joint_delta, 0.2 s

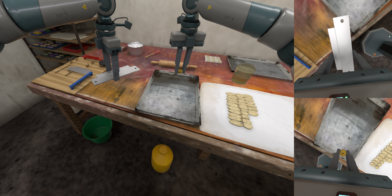R joints 108 30 -88 85 -75 102 -126, 647 -163 238, 0 1 -100, 7 -100 -1, 24. L joints 113 30 -94 93 -73 100 9, 614 157 240, 2 8 -100, -81 -59 -6, 73. Torso joints 605. Base. Head 0 42. Camera 137 -3 517, 74 0 -67, 0 -100 0

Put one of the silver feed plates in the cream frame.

R500498499498500501499476 L499502501500501498498490 B488491493 E499500
